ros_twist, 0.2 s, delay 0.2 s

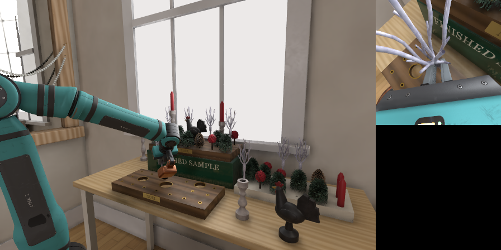R 530 10 118, 35 59 -73, 87 -50 1, 12. Camera -162 -694 445, 78 60 -15, 61 -79 -2

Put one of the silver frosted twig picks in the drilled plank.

twist: {linear: {x: 0.000, y: 0.000, z: 0.000}, angular: {x: 0.00, y: 0.00, z: 0.00}}
gripper: {position: 0.030}
